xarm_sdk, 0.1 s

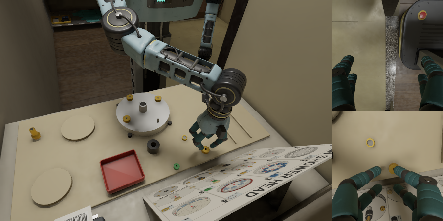R 584 -77 879, -2 0 -100, 21 98 0, 20, tips 19 -18 131, 19 18 131, -19 18 131, -19 -18 131. L 0 311 577, 0 0 -100, 0 -100 0, 112, tips 19 66 131, 19 -66 131, -19 -66 131, -19 66 131. Base. Camera 818 -359 1358, -60 33 -73, 41 91 8
right.set_servo_cartesian([583.8, -76.7, 878.8, -180.0, -1.2, 168.0])
right.set_gripper_position(153)
right.move_thumb(18.5, -18.2, 130.9)
right.move_index(18.6, 18.0, 131.2)
right.move_middle(-18.6, 18.1, 131.3)
right.move_ring(-18.6, -18.1, 130.8)
left.set_servo_cartesian([0.3, 310.6, 577.4, 180.0, 0.2, 0.0])
left.set_gripper_position(850)
left.move_thumb(18.6, 66.1, 131.0)
left.move_index(18.6, -66.1, 131.0)
left.move_middle(-18.6, -66.1, 131.0)
left.move_ring(-18.6, 66.1, 131.0)
base.move(0.0, 0.0, 0.0)

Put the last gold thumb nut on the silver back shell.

right.set_servo_cartesian([598.6, -62.3, 872.8, -180.1, -0.3, 178.2])
right.set_gripper_position(156)
right.move_thumb(18.9, -18.2, 130.9)
right.move_index(18.6, 18.3, 131.3)
right.move_middle(-18.6, 18.5, 131.0)
right.move_ring(-18.6, -18.4, 130.9)
left.set_servo_cartesian([0.1, 310.6, 577.4, 180.0, 0.1, 0.0])
base.move(0.1, 0.0, 0.0)
